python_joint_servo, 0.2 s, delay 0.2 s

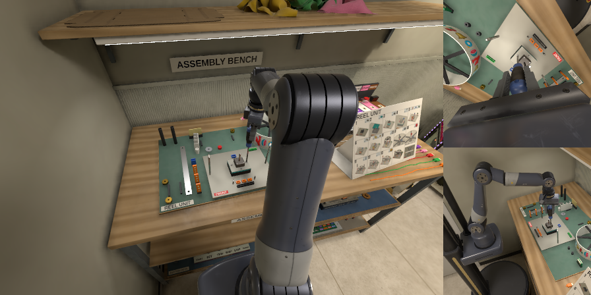R joints 15 29 72 1 78 106, 519 -122 229, 1 1 -100, -86 52 0, 31. Torso joints 519. Base. Camera 20 133 688, 70 -18 -70, -25 -97 0
arm.servo_j([0.268, 0.504, 1.265, 0.016, 1.366, 1.845])
arm.gripper.move(0.031)
torso.move(0.519)
base.move(0.000, 0.000, 0.000)

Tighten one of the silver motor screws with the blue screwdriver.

arm.servo_j([0.262, 0.489, 1.281, 0.013, 1.358, 2.277])
arm.gripper.move(0.022)
